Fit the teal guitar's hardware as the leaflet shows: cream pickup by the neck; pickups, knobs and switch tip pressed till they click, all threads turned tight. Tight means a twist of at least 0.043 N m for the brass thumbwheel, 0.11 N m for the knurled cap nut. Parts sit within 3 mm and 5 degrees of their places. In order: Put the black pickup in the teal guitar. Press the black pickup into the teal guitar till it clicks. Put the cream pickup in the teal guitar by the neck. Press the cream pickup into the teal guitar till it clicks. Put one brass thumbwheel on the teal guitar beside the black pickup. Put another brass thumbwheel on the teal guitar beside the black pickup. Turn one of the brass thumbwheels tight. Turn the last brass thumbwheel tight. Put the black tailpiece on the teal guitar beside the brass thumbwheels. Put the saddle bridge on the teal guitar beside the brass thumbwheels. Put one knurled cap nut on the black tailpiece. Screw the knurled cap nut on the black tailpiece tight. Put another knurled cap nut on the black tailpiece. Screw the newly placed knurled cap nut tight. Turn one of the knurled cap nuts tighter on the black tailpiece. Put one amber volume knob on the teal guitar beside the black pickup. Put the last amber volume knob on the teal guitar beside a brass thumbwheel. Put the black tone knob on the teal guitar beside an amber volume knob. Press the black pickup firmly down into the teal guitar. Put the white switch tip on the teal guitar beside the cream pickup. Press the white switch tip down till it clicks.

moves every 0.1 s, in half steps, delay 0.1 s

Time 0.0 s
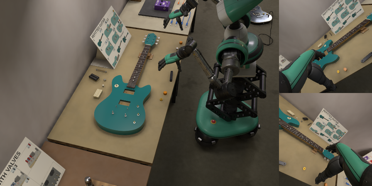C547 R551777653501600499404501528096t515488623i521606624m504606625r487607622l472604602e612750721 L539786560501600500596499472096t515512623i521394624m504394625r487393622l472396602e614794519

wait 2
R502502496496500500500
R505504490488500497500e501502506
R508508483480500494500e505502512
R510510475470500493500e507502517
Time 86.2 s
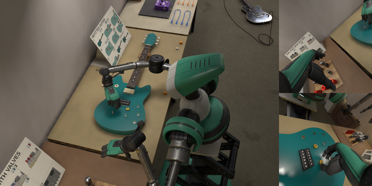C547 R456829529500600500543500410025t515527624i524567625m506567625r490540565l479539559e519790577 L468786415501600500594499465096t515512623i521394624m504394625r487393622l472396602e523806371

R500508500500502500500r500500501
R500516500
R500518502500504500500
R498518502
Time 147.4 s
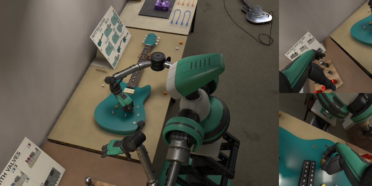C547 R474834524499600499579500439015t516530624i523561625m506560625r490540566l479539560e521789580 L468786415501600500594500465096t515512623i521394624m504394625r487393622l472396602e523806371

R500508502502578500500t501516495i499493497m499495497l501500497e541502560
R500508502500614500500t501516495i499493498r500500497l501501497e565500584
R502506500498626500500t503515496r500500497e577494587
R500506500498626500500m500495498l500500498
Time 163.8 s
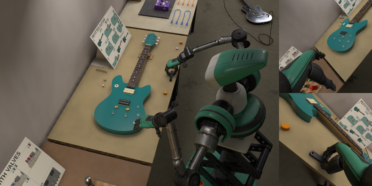C547 R548845611500600500401500515014t515532624i524560625m506560626r490540559l479539554e654777620 L505786449501600500584499446096t515512623i521394624m504394625r487393622l472396602e548806394

R500440500r500501498l500501498
R500414498
R499396492500496500500
R492390477500490500500r500501499l500501499e497466494
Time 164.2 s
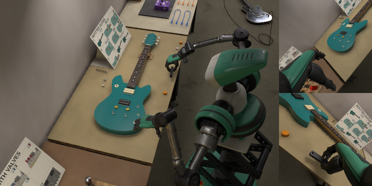C547 R548830610499600500401499514014t515532624i524560625m506560626r490541557l478540552e656775619 L505786449501600500584499446096t515512623i521394624m504394625r487393622l472396602e548806394

R484406454500476500500e482464494
R477434426500460500500e468466495
R475466417500456498500r499501499
R476484428500462498500
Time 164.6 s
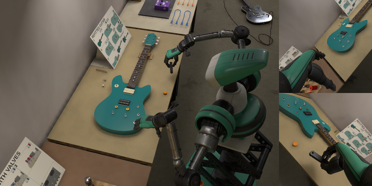C547 R544815598500600501400500491014t515532624i524560625m506560626r490542556l478541551e650768618 L505786449501600500584499446096t515512623i521394624m504394625r487393622l472396602e549806394

R483496444498470500500
R488500459498478500500
R492498473498486500500
hold
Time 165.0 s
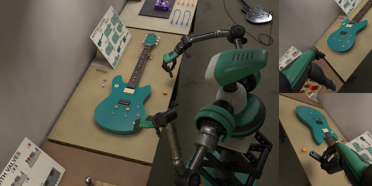C547 R541815589500600500403500475014t515532624i524560625m506560626r490543556l478541551e645767618 L505786449501600500584499446096t515512623i521394624m504394625r487393622l472396602e549806394

R500500498500498502500
hold
hold
R500498498
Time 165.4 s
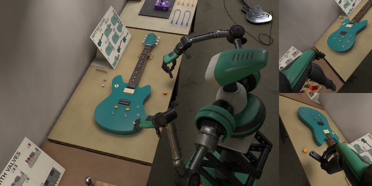C547 R541815589499600500403499474014t515532624i524560625m506560626r490543556l478541551e645768618 L505786449501600500584499446096t515512623i521394624m504394625r487393622l472396602e548806394

hold
B501500502
B505499509
B512498519
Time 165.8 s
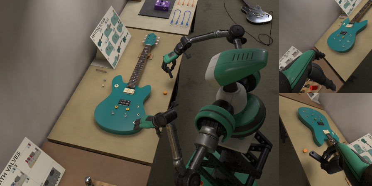C547 R540815588499600500404499473014t515532624i524560625m506560626r490543556l478541551e643768619 L505786448501600500585500447096t515512623i521394624m504394625r487393622l472396602e549806394

B519497530
B525496540
B530495550
B534494558
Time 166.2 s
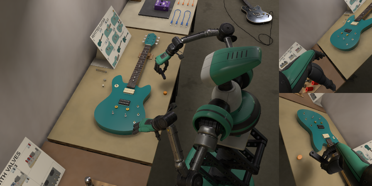C547 R523815584499600500407499463014t515532624i524560625m506560626r490543556l478541551e623768626 L503786442501600500590500456096t515512623i521394624m504394625r487393622l472396602e552806392

B538494564
B541494568
B543494571
Rt500514496i499493498m500492496 B544494572
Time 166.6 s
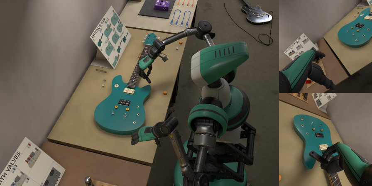C547 R495815572499600500415499447014t515532624i524560625m506560626r490543556l478541551e586768632 L502786429501600500596500473096t515512623i521394624m504394625r487393622l472396602e559806389

B544494572
B542494570
B539494566
B536495560
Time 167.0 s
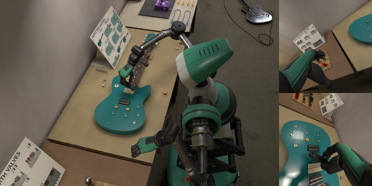C547 R471815557499600500426499433014t515531624i524560625m506559625r490543556l478541551e555768632 L502786417501600500600499490096t515512623i521394624m504394625r487393622l472396602e565806388

B532495552
B527496544
B521496535
B514498524
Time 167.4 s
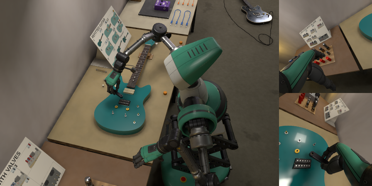C547 R452815540500600500437500423014t515531624i524560625m506559625r490543556l478541551e520768626 L504786406501600500600499505096t515512623i521394624m504394625r487393622l472396602e572806387

R504496500500500500500 B507499513
hold
hold
hold
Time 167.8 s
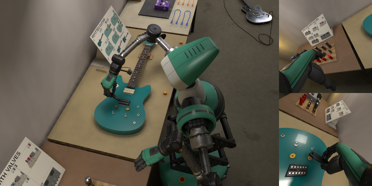C547 R451815537500600500439500421014t515531624i524560625m506559625r490543556l478541551e515767624 L506786404500600500600500508096t515512623i521394624m504394625r487393622l472396602e574806387

hold
hold
R500500500
hold
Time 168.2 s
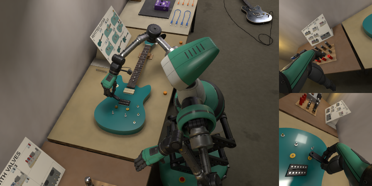C547 R450815538500600500439500421014t515531624i524560625m506559625r490543556l478541551e515768624 L506786405501600500600499507096t515512623i521394624m504394625r487393622l472396602e573806387

hold
hold
R508500481500490500500
R516500457500478500500
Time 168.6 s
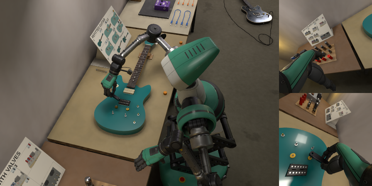C547 R451815538500600500439500421014t515531624i524560625m506559625r490543556l478541551e515768624 L506786405500600500600499507096t515512623i521394624m504394625r487393622l472396602e573806387

R525500428500462500500
R530504412500454498500
R532512411500452498500e450496447
R529522422500460500500
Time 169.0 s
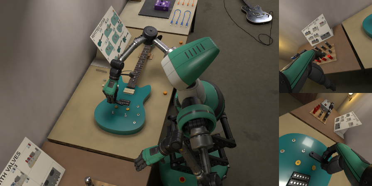C547 R456816521500600500465500406014t515531624i524560625m506559625r490543556l478541551e506767615 L506786405501600500600499507096t515512623i521394624m504394625r487393622l472396602e574806387

R518526451500474500500
R508528481
R502520498498498500500
R502510502
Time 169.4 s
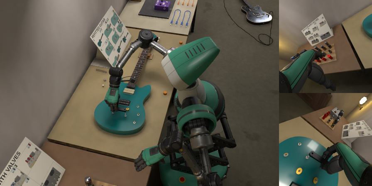C547 R458821515500600501476501403014t515531624i524560625m506559625r490543556l478541551e502768611 L506786405501600500600499507096t515512623i521394624m504394625r487393622l472396602e574806387

hold
R500500500
R500500500
hold
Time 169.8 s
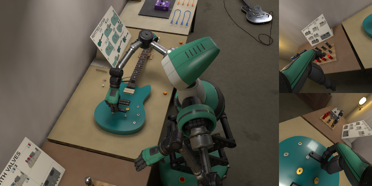C547 R459822515500600500476500403014t515531624i524560625m506559625r490543556l478541551e502769612 L506786405500600500600499507096t515512623i521394624m504394625r487393622l472396602e574806387

hold
hold
R500502500
R502508500500502500500
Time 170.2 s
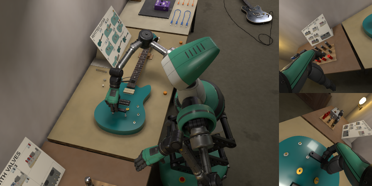C547 R459822515500600500476500403014t515531624i524560625m506559625r490543556l478541551e502769612 L506786405500600500600499507096t515512623i521394624m504394625r487393622l472396602e574806387

R502514502
R502516502500502500500
R500512500
R500508500
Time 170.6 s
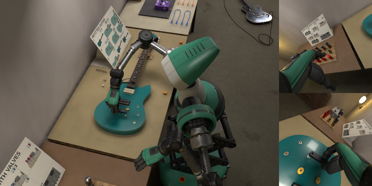C547 R459825515500600500475500403014t515531624i524560625m506559625r490543556l478541551e502770612 L506786405500600500600499507096t515512623i521394624m504394625r487393622l472396602e574806387

R500504500
hold
hold
hold
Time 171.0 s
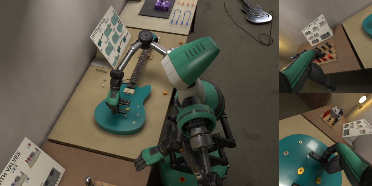C547 R459826515500600500475500403014t515531624i524560625m506559625r490543556l478541551e502770612 L506786405500600500600499507096t515512623i521394624m504394625r487393622l472396602e574806387

hold
hold
hold
R502502500500502500500i498493497m500493497
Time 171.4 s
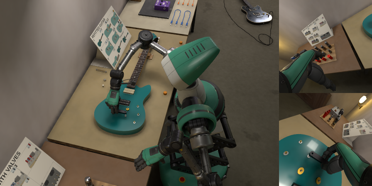C547 R459826515500600500475500403014t515531624i524560625m506559625r490543556l478541551e502770612 L506786405500600500600499507096t515512623i521394624m504394625r487393622l472396602e574806387

R502504500
R502504500
R500504500
R500504500
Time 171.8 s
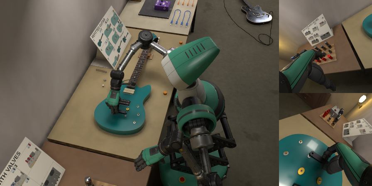C547 R459826515500600500474500403013t515531624i523560625m507559625r490543556l478541551e502770612 L506786405500600500600499507096t515512623i521394624m504394625r487393622l472396602e574806387

R500504500
R500504500
R500504500
hold
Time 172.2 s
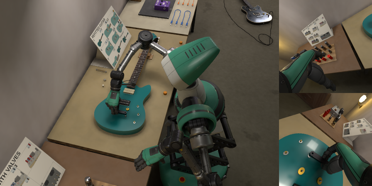C547 R459828515500600500474500403013t515531624i523560625m507559625r490543556l478541551e502771612 L506786405500600500600499507096t515512623i521394624m504394625r487393622l472396602e574806387

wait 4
R502502500
R502506500e500494498
R502508500
R500508500
